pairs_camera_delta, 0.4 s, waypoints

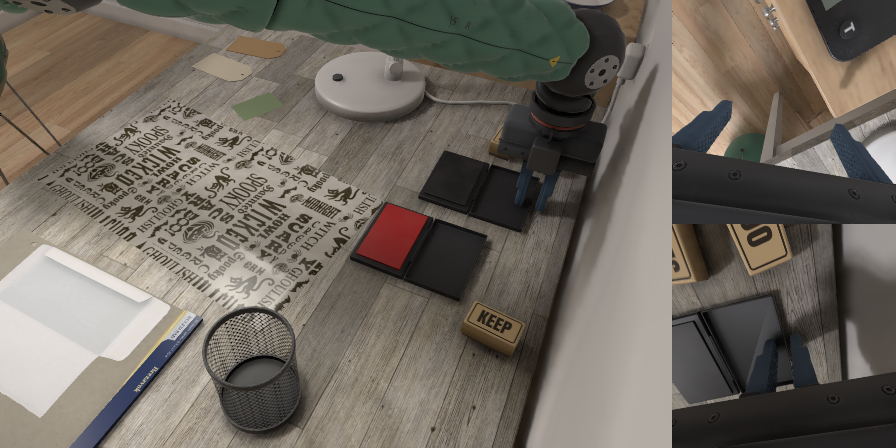R 262 -36 708, 3 69 72, 89 31 -33, 16. L 67 -549 1029, 1 68 73, 31 69 -65, 110. Camera 510, -1 -69 -73

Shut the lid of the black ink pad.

R: position x=+0 y=+1 z=+1 rotation rx=+0.1 ry=-0.1 rz=+0.0 grip=-16 | L: position x=+0 y=+0 z=+0 rotation rx=+0.0 ry=+0.0 rz=+0.1
